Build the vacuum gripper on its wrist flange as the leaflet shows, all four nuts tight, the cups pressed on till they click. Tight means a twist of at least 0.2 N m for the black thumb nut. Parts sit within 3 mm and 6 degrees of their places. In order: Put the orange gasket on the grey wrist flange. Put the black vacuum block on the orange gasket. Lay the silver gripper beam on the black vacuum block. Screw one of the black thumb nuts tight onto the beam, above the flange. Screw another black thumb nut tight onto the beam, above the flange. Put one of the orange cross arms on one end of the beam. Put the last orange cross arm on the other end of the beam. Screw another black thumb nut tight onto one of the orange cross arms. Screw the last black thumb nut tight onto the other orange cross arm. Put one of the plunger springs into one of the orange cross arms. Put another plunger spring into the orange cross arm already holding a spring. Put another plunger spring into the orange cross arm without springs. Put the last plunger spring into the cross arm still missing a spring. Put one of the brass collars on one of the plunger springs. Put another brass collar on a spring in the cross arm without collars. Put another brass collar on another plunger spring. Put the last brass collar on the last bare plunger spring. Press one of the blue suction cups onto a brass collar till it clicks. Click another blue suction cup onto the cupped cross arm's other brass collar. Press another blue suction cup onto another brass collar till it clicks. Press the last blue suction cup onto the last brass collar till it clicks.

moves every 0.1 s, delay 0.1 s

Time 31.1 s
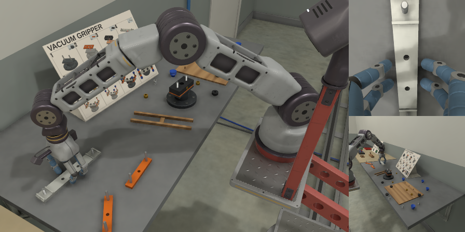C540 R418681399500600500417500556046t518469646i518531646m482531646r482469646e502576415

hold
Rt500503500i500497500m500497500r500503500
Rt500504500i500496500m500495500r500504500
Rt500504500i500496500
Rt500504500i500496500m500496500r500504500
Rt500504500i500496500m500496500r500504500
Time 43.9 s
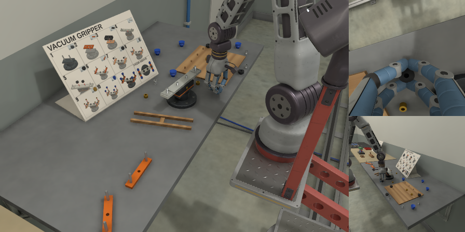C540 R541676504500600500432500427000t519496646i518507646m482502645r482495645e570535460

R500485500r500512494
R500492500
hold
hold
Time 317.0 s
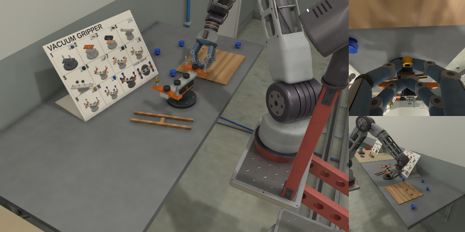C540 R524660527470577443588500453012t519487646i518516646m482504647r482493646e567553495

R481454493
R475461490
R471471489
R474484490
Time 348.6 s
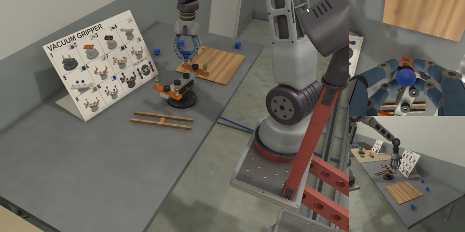C540 R510647522500600499597500478022t519479646i518517646m482518646r482483646e564536461

Rt500498500i500505500m500503500r500495500
R500499500i500499500r500501500
R500497500t500501500
R500494500r500501500
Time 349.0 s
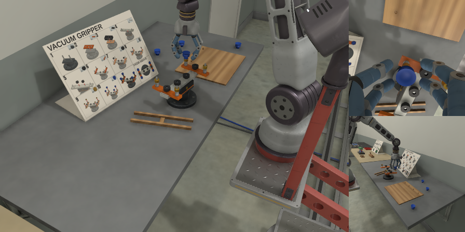C540 R510647522500600499597500478043t519471647i518530646m482529646r482470647e564536461

R501487501
R504481504
R513476516
R523476529
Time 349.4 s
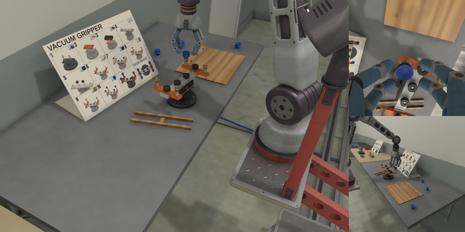C540 R511642523500600500597500478041t518471647i518528647m482528647r482471647e565535459

R533485539
R537495544500501500500
R539501547
R539502547
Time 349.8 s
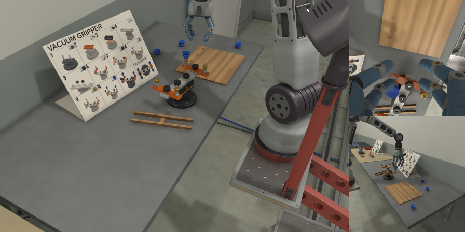C540 R525635540500600499597500477041t518471647i518528647m482528647r482471647e569536464

R539505547
R539508546
R539513546
R538516545
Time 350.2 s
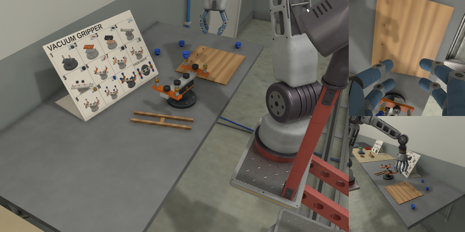C540 R542638560500600499597500477041t518471647i518528647m482528647r482471647e572540476

R537520545
R536523543
R535527542
R534529541
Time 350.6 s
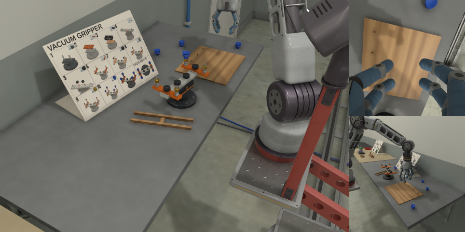C540 R555645577500600499597500477041t518471647i518528647m482528647r482471647e575549492

R534531541
R533531540
R532530539
R530528536
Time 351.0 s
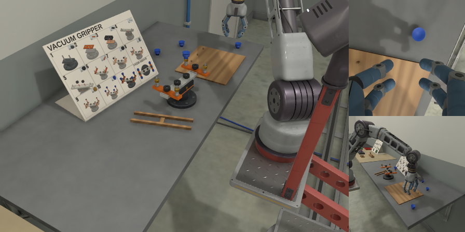C540 R571659597500600499597500477041t518471647i518528647m482528647r482471647e580561508

R524522528
R516515519
R508507509
hold
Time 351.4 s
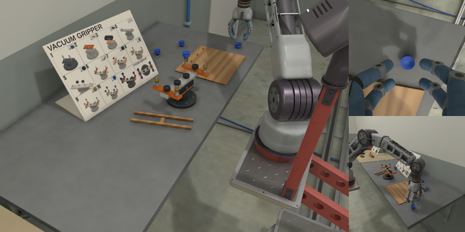C540 R580667607500600499597500477041t518471647i518528647m482528647r482471647e585574518

hold
R499500500
R499501500t500502500i500498500m500498500r500502500
R499508500t500505500i500495500m500495500r500505500
R500515500
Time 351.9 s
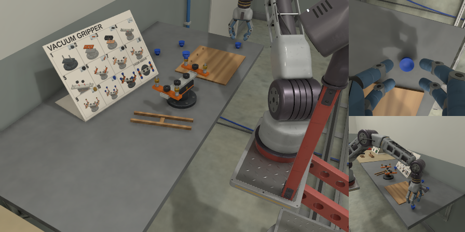C540 R580668608500600500597500477041t518471647i518528647m482528647r482471647e585574519

R500518500t500505500i500495500m500495500r500505500
R500516501t500505500i500495500m500495500r500505500
R500515500t500505500i500495500m500495500r500505500
R500513500t500505500i500495500m500495500r500505500
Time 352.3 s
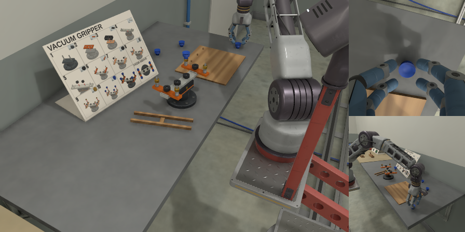C540 R580674608500600500597500477028t518478647i518522647m482522647r482477647e585577520

R500509500t500505500i500495500m500495500r500505500
R500506500t500505500i500495500m500495500r500505500
Rt500505500i500495500m500495500r500505500
R500501500t500505500i500495500m500495500r500505500
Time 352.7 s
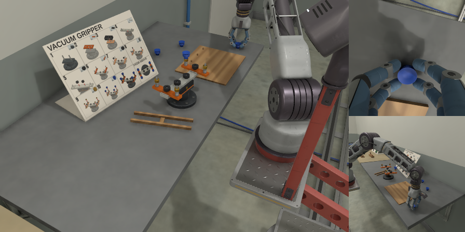C540 R580679608500600500597500477016t518484647i518517647m482517647r482483647e585579522

Rt500505500i500495500m500495500r500505500
Rt500505500i500495500m500495500r500505500
Rt500501500i500499500m500499500r500501500
Rt500504498i500493497m500493497r500507497
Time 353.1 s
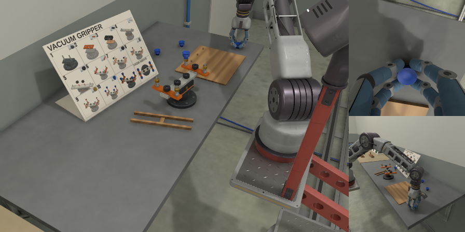C540 R580679608500600500597500477006t518489647i518512647m482512647r482487647e585579522

Rt500508496i500488494m500487494r500513494
Rt500511495i500484492m500483492r500517492
R500499500i500487494m500486494r500514494
R500497500t499509496i500487494
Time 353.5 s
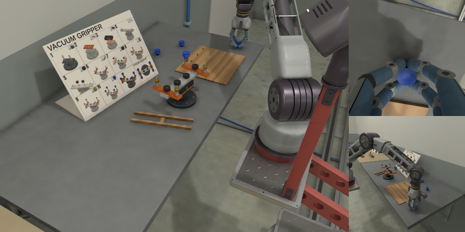C540 R580679608500600500597500477000t519492646i518508645m482508645r482491645e585579522

R500492500r500513494
R500488500
R500483500
R500480500
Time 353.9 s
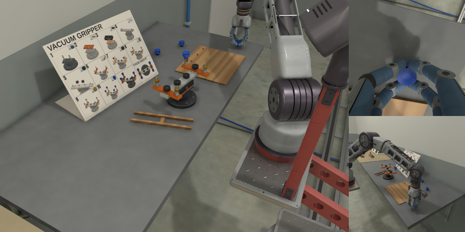C540 R580676608500600500597500477000t519493645i518508645m482508645r482492645e585577521

R500481500
R500485500
R500492500
R500497500
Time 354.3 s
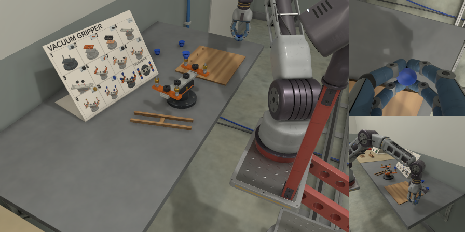C540 R580668608500600500597500477000t519493645i518508645m482508645r482492645e585575519

hold
hold
R495496491
R489490481
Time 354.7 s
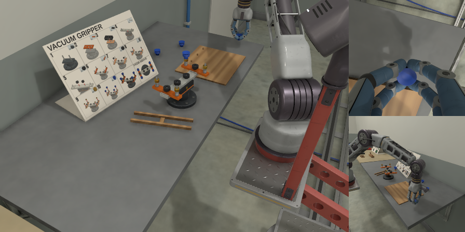C540 R580668608500600500597500477000t519493645i518508645m482508645r482492645e585574519

R482481467
R478477457
R474472450
R473473449
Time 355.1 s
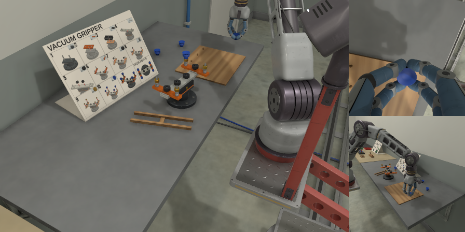C540 R572659592500600500597500477000t519493645i518508645m482508645r482492645e582562508

R473474447
R472476446
R472478446
R471480445
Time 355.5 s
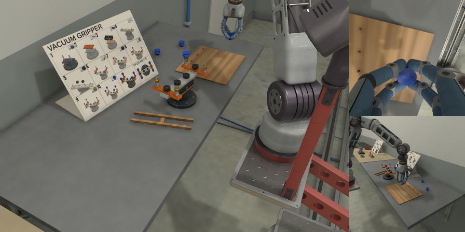C540 R561649570500600500597500477000t519493645i518508645m482508645r482492645e578546489

R471483444
R470486444
R470490444
R470492443
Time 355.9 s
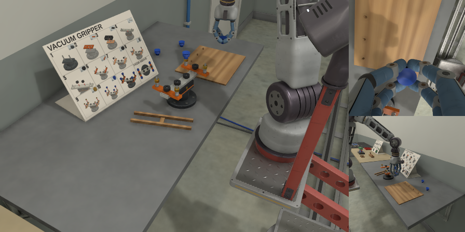C540 R549642546500600500597500477000t519493645i518508645m482508645r482492645e577536469

R470494443
R470496443
R470499444
R472500448t499509496i501487495m501487495r501513494
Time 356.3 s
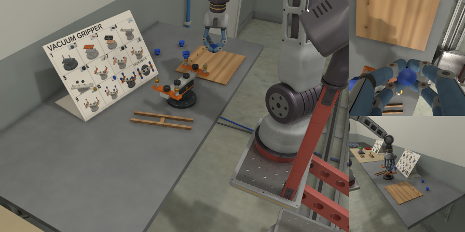C540 R538640524500600500597500477000t519493645i518508645m482508645r482492645e578531452

R478500459i501487495m501487494r501513494
R485500472i501487494m501487494r501513494
R492500486i501487494m501487494r501513494
Ri501487494m501488494r501513494
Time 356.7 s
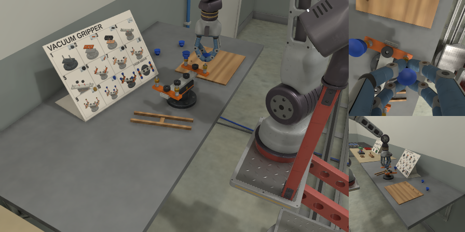C540 R529640506500600500597500477000t519493645i518508645m482508645r482492645e580530443

Rt499510495i501487494m501488494r501513494
Ri501487494m501488494r501513494
Ri501487494m501488494r501513494
R501503505i501487494m501488494r501513494
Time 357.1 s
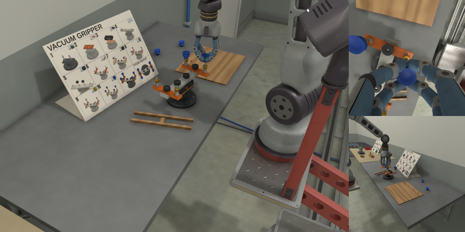C540 R528640505500600500597500477000t519493645i518508645m482508645r482492645e580530443

R502506509500499500500i501487494m501488494r501513494
R501508507i502487494m502488494r501513494
R500508502i502487494m502488494r502513494
R500508500i502487494m502488494r502513494
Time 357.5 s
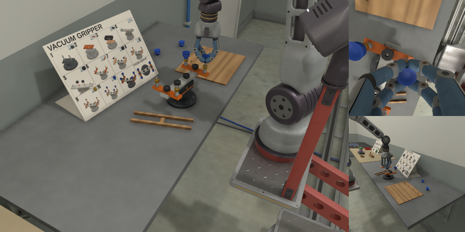C540 R529643508500600499597500478000t519493645i518508645m482508645r482492645e578530445

R500507500i502487494m502488494r502513494
R500507500i502487494m502488495r502513494
R500507500i502487494m502488495r502513494
R500508500i502487494m502488495r502513494
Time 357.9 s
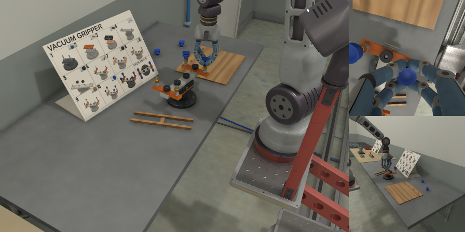C540 R529646508500600500597500478000t519493645i518508645m482508645r482492645e577531446

R500507500i502487494m502487494r502513494
R500507500t498509496i502487495m502487495r502513495
Rt499508497i500487494m500487494r500513494
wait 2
R500503500
R500500500
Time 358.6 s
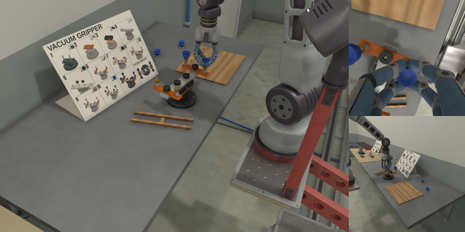C540 R529647508500600500597500478000t519494645i518507645m482508645r482492645e577531447

R500499500
R500498500
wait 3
R500500500t499506497i500489495m500489495r500511495
Rt499498499i500498498m500498498r500502498
Rt499490501i500509501m500508501r500492501
Rt499487501i500512501m500512501r500488501
R500500500t499488502i500513502m500513502r500487502
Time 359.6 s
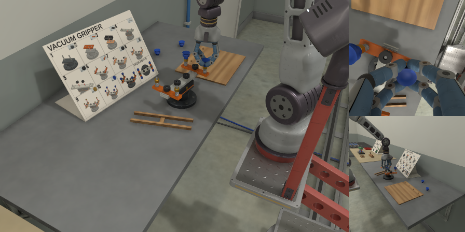C540 R529647508500600500597500478003t519490645i518509645m482509645r482491645e577531447

Rr500492501
Rt500499500i500503501m500503501r500497501
Rr500501500
R500498500i500499500m500499500r500501500
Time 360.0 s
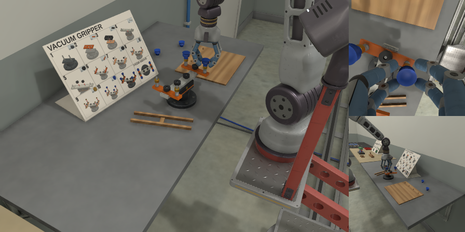C540 R529647508500600500597500478026t518479647i518521647m482521647r482479647e577531447

R499494500
R498487500
R495480502
R483476510
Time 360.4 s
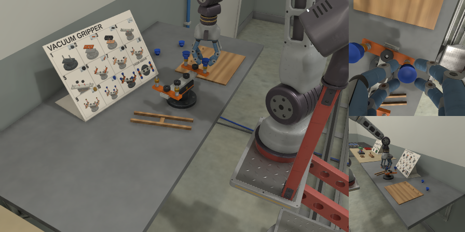C540 R528644508500600500597500478025t518480647i518520647m482520647r482480647e578530446

R468476518
R456484524
R450493527
R447499529
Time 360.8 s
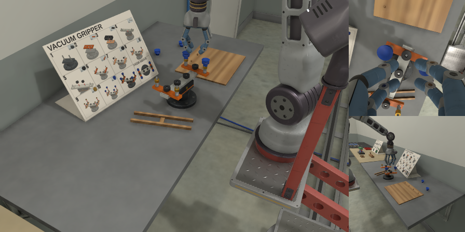C540 R517635514500600500597500478024t518480647i518520647m482520647r482480647e573532450

R446499529
R446499530
R446499529
R449499528
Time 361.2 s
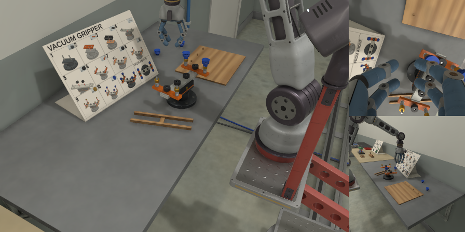C540 R494634526501600499597499478024t518480647i518520647m482520647r482480647e556539464

R453499525
R463500520
R475500514
R487500507
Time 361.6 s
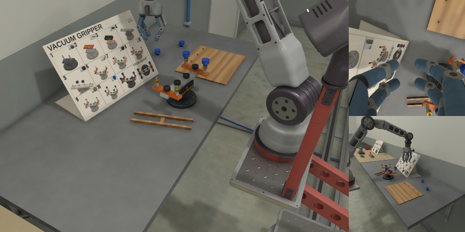C540 R474634537501600499597499478024t518480647i518520647m482520647r482480647e542550475

hold
hold
hold
B500497500
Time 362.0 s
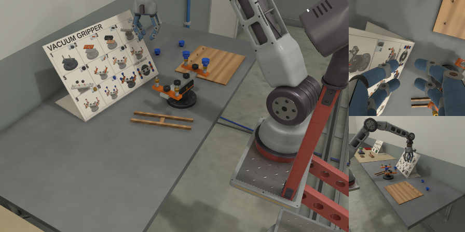C540 R471634539500600499597500478024t518480647i518520647m482520647r482480647e539553477

B500489500
B500476500
B500463500
B500452500
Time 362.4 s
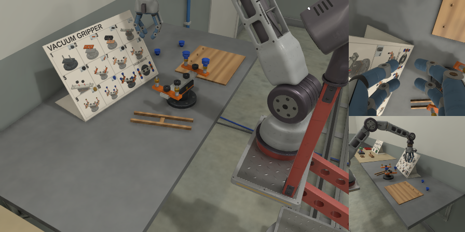C540 R473633542500600500597500478024t518480647i518520647m482520647r482480647e542553481

B500443500
B500438500
B500435500
B500435500
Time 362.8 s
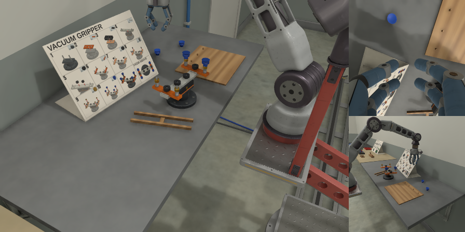C540 R484634563500600500597500478024t518480647i518520647m482520647r482480647e552553501

B500438500
B500444500
B501452500
B501461500
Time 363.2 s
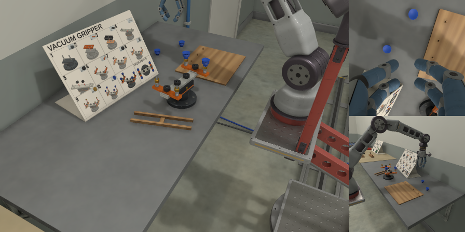C540 R496634586500600499597500478024t518480647i518520647m482520647r482480647e565553524

B500473500
B499486500
hold
hold
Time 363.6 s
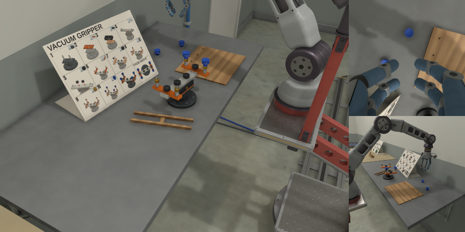C540 R502634597500600499597500478024t518480647i518520647m482520647r482480647e571553535

R500500500
hold
hold
hold
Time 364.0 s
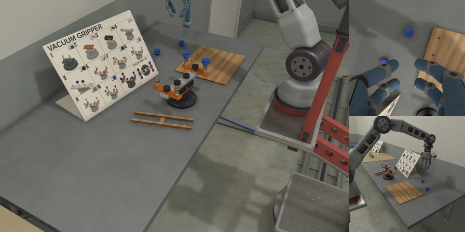C540 R502633597500600500597500478024t518480647i518520647m482520647r482480647e571553535

R501502503500497500500t500496500i500504500m500504500r500496500
R503507507500493500500t500493500i500507500m500507500r500493500
R505522513500488500500t500492500i500508500m500508500r500492500
R506537516500484500500
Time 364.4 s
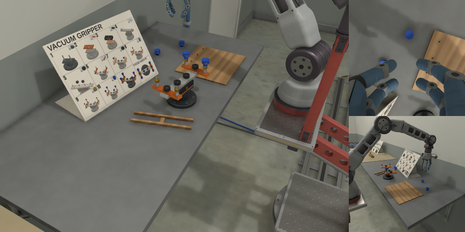C540 R503636599500600500599500484033t518475647i518524647m482525647r482475647e571553536

R507547519500481500500
R508548520500480501500
R508547519500481501500
R507543517501483500500
